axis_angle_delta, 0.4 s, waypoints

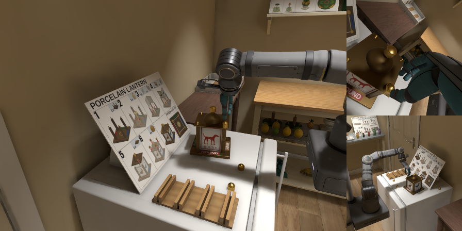R 466 137 166, 0 0 -100, 5 -100 0, 30, tips 13 18 105, 18 61 106, 4 61 106. Base. Camera 344 825 459, 39 -83 -40, -91 -41 -3

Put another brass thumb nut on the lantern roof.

position: -2.3 1.8 0.0; rotation: -0.01 0.00 1.00 6.3; gripper: 3.0; thumb: 0.0 0.0 0.0; index: 0.0 0.0 0.0; middle: 0.0 0.0 0.0
base: 0.0 0.0 0.0
